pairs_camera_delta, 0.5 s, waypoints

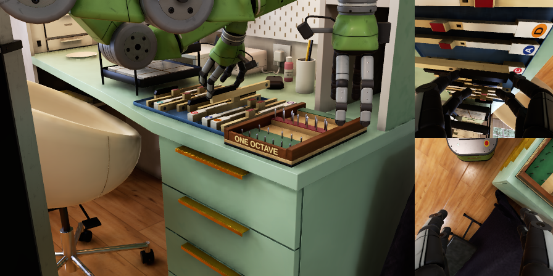R 238 -57 795, 3 94 35, 19 -35 92, 126, tips 18 -74 147, 18 74 147, -18 74 147, -18 -74 147. L 33 -144 1290, -20 69 69, -74 36 -57, 84, tips 18 50 147, 18 -49 147, -18 -30 146, -18 30 146. Base. Camera 407, -3 -94 -35

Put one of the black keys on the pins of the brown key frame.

R: position x=+0 y=+0 z=+0 rotation rx=+0.1 ry=+0.0 rz=-0.1 | L: position x=+48 y=-11 z=-91 rotation rx=+0.0 ry=-0.4 rz=-0.2 grip=-15 thumb thumb_x=+0 thumb_y=-6 thumb_z=+0 index index_x=+0 index_y=+9 index_z=+0 middle middle_x=+0 middle_y=-8 middle_z=+1 ring ring_x=+0 ring_y=+8 ring_z=+1 | base forward=+0 left=+0 turn_left=+0.0
